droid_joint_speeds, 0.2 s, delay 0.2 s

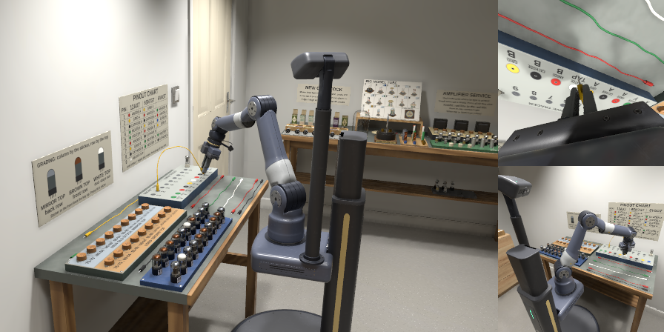R joints 42 36 72 20 65 -90, 504 -303 104, 31 13 -94, -64 76 -11, 10. Torso joints 378. Base. Camera -168 1675 767, 21 -93 -29, -97 -23 3

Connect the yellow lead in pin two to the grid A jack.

[0.08, 0.02, 0.19, 0.78, -0.09, -0.21, 1.00, 0.000, 0.000, 0.000, 0.00]
